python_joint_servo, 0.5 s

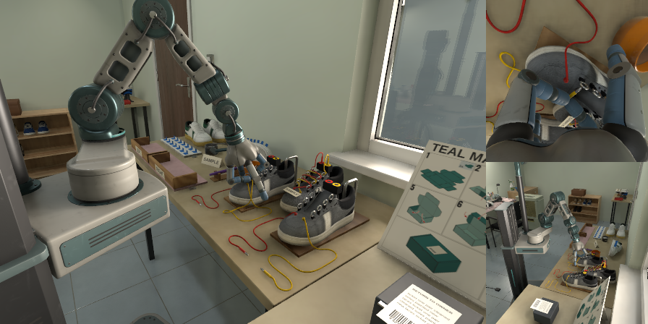R joints -59 100 30 121 -2 10 -7, 467 -130 69, 27 -20 -94, 78 -53 33, 0, tips 0 -7 128, 98 0 156, 0 8 128, -97 0 156. Torso joints 587. Base. Camera -229 -583 456, 77 54 -35, 58 -82 0
arm.servo_j([-1.021, 1.752, 0.524, 2.108, -0.036, 0.171, -0.117])
arm.gripper.move(0.000)
arm.move_thumb(0.000, -0.007, 0.128)
arm.move_index(0.098, 0.000, 0.156)
arm.move_middle(0.000, 0.008, 0.128)
arm.move_ring(-0.097, 0.000, 0.156)
torso.move(0.587)
base.move(0.000, 0.000, 0.000)

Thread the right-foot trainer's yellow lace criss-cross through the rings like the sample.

arm.servo_j([-1.048, 1.725, 0.522, 2.107, -0.014, 0.158, -0.214])
arm.move_thumb(0.000, -0.002, 0.123)
arm.move_middle(0.000, -0.001, 0.119)
arm.move_ring(-0.098, 0.000, 0.156)
